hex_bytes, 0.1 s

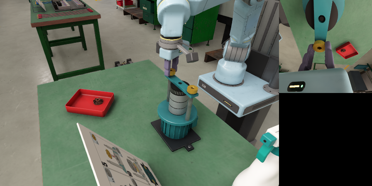R 88 304 542, 0 100 0, -70 0 -71, 28. Camera 1364, -1 58 81, 100 2 0

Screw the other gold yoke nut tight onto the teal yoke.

7DE7F38017F8817ACBFFF
